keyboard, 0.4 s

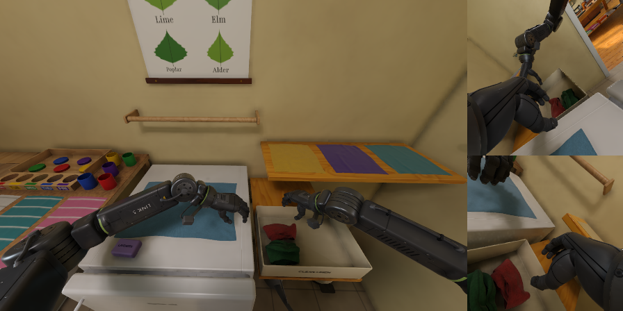R 205 480 350, -8 99 12, -45 -15 88, 45, tips 13 11 105, 18 68 106, 4 68 105, -11 69 102, -23 71 92. L 10 452 294, 31 95 -1, -95 31 0, 34, tips 12 -16 104, 18 -63 105, 3 -63 106, -11 -63 102, -23 -65 92. Base. Head 0 34. Camera 663, 0 57 82, 100 0 0

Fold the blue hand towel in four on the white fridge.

R> a21 r5 w3 k2 e9 l2 L> x1
